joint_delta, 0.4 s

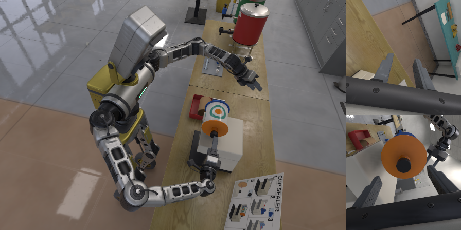R joints 76 41 -98 79 2 57 163, 481 -37 321, -10 99 -4, 6 5 100, 90. L joints 89 58 -74 99 -128 73 101, 604 322 423, 76 14 -64, 59 -57 57, 40. Torso joints 463. Base. Camera 449 -582 1134, -19 61 -77, 93 36 5

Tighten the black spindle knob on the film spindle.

R561655505634341381331500 L500500500500500501500500 B500500500
